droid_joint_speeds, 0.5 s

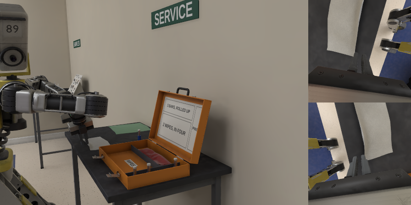R joints 84 30 -99 127 -116 69 10, 333 -9 46, 19 28 -94, 98 0 20, 12. L joints 95 68 -111 137 -108 63 -18, 332 190 47, 19 -21 -96, -98 0 -20, 12. Torso joints 356. Base. Camera 64 -1391 450, 42 89 -16, 90 -43 -3

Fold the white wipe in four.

[0.04, 0.01, 0.05, 0.00, 0.11, 0.03, -0.03, 0.89, 0.05, 0.02, 0.05, 0.00, 0.13, 0.06, -0.05, 0.89, 0.000, 0.000, 0.000, 0.000]
